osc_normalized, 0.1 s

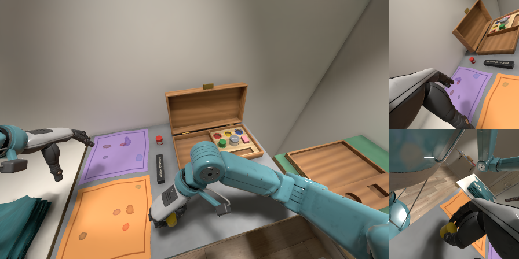R 315 12 61, 0 0 -100, -13 99 0, 22, tips 15 27 124, 21 65 126, 4 64 125. L 502 250 169, 0 0 -100, -91 42 0, 96, tips 15 12 123, 21 -106 124, 4 -106 125. Base. Head -14 43. Camera 174 -20 523, 70 -18 -69, -25 -97 0

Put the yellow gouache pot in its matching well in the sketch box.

[0.079, -0.086, 0.036, -0.012, 0.003, -0.041, 0.84, 0.000, 0.000, 0.000, 0.000, 0.000, 0.000, 0.000, 0.000, 0.000, 0.000, 0.000, 0.000, 0.000, 0.000, 0.000, -1.00, 0.000, 0.000, 0.000, 0.000, 0.000, 0.000, 0.000, 0.000, 0.000, 0.000, 0.000, 0.000, 0.000, 0.000]
